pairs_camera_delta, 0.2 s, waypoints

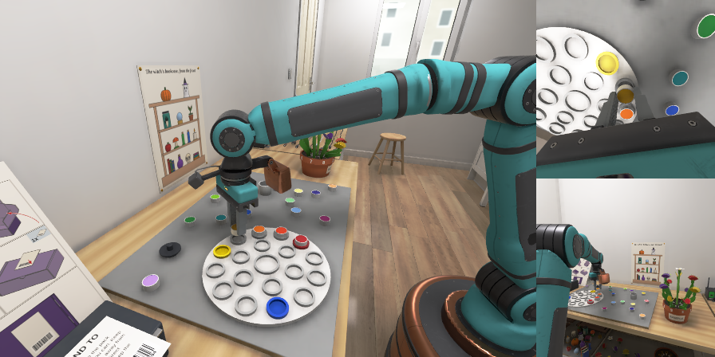R -73 112 595, -2 91 42, -58 -36 73, 28. Camera 417, 2 -91 -42

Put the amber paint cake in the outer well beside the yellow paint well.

position x=+2 y=+1 z=+0 rotation rx=-0.1 ry=+0.9 rz=+0.3 grip=-28
